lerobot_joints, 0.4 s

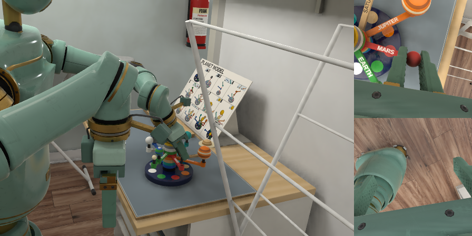R joints 139 88 -109 134 149 -128 93, 338 -367 245, 0 0 -100, 0 -100 0, 110. L joints 88 10 -85 98 93 -127 -33, 535 12 134, 46 15 -87, 32 -95 0, 18. Torso joints 252. Base. Camera 353 -890 601, 16 92 -36, 99 -15 7
{"right_j1.pos": 138.8, "right_j2.pos": 88.4, "right_j3.pos": -108.9, "right_j4.pos": 134.2, "right_j5.pos": 149.5, "right_j6.pos": -128.1, "right_j7.pos": 92.9, "right_grip.pos": 100, "left_j1.pos": 87.7, "left_j2.pos": 9.8, "left_j3.pos": -84.7, "left_j4.pos": 98.1, "left_j5.pos": 93.2, "left_j6.pos": -127.0, "left_j7.pos": -33.3, "left_grip.pos": 17, "t1.pos": 252.2, "forward.pos": 0.0, "left.pos": 0.0, "turn_left.pos": 0.0}

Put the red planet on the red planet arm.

{"right_j1.pos": 138.8, "right_j2.pos": 88.4, "right_j3.pos": -108.9, "right_j4.pos": 134.2, "right_j5.pos": 149.5, "right_j6.pos": -128.1, "right_j7.pos": 92.9, "right_grip.pos": 100, "left_j1.pos": 86.3, "left_j2.pos": 10.0, "left_j3.pos": -85.0, "left_j4.pos": 97.7, "left_j5.pos": 91.0, "left_j6.pos": -125.8, "left_j7.pos": -34.3, "left_grip.pos": 1, "t1.pos": 252.1, "forward.pos": 0.1, "left.pos": -0.1, "turn_left.pos": 0.0}
